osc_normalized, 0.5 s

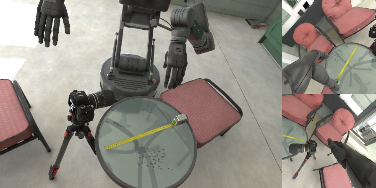R 515 -316 860, 0 0 -100, 100 0 0, 28, tips 59 101 76, 26 139 103, 4 149 106, -17 142 101, -39 117 92. L 582 107 782, 0 0 -100, -100 0 0, 96, tips 15 12 123, 21 -106 124, 4 -106 125, -13 -107 122, -28 -104 102. Camera 1098 -70 1244, -65 12 -75, -1 99 17

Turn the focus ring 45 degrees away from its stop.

[0.000, 0.000, 0.000, 0.000, 0.000, 0.000, 1.00, -0.221, -0.319, 0.018, -0.038, -0.462, 0.092, 0.016, -0.583, -0.241, 0.045, -0.602, -0.236, 0.103, -0.505, -0.173, 0.000, 0.000, 0.000, 0.000, 0.000, 0.000, -1.00, 0.000, 0.000, 0.000, 0.000, 0.000, 0.000, 0.000, 0.000, 0.000, 0.000, 0.000, 0.000, 0.000, 0.000, 0.000]
